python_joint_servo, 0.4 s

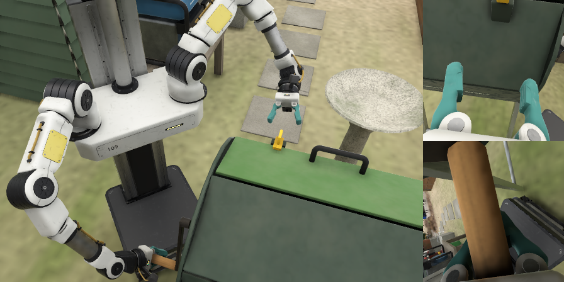R joints 37 97 29 82 17 36 99, 396 -81 604, -7 78 -62, 51 -50 -70, 0. L joints 112 48 43 118 -139 -68 -152, 308 395 940, 75 -63 -22, -66 -73 -18, 72. Torso joints 608. Camera 885 -152 1673, -60 31 -74, 45 89 0
right.servo_j([0.640, 1.686, 0.513, 1.433, 0.304, 0.636, 1.726])
right.gripper.move(0.000)
left.servo_j([1.962, 0.844, 0.750, 2.055, -2.420, -1.187, -2.659])
left.gripper.move(0.072)
torso.move(0.608)

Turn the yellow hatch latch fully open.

right.servo_j([0.634, 1.745, 0.544, 1.580, 0.329, 0.450, 1.674])
left.servo_j([1.959, 0.847, 0.749, 2.052, -2.421, -1.187, -2.658])
